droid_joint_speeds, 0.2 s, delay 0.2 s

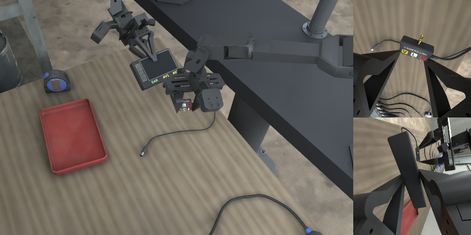R joints 27 19 107 76 52 -24, 413 -116 140, -1 86 -52, 1 52 86, 24. L joints 54 40 62 -9 72 126, 412 42 86, 18 0 -98, -93 33 -16, 44. Camera 827 459 827, -41 -44 -80, -79 61 6

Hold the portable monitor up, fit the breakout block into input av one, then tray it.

[0.35, 0.29, -0.43, 0.04, -0.21, 0.25, 0.78, -0.11, -0.04, 0.02, 0.08, 0.15, 0.46, 0.48]
